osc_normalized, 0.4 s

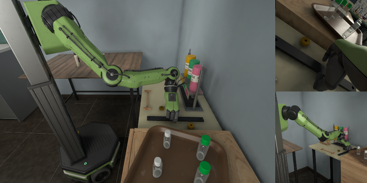R 408 -582 789, -1 0 -100, -61 -80 1, 21, tips 16 22 106, 17 72 108, 6 43 74, -10 41 66. Base. Camera 14 -936 1292, 41 73 -55, 85 -52 -6

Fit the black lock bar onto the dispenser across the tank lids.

[-0.003, -0.001, -0.063, 0.015, -0.016, 0.000, 0.66, 0.004, 0.013, -0.002, 0.005, -0.016, 0.003, 0.001, 0.000, 0.003, 0.000, -0.001, 0.003, 0.000, 0.000, 0.000]
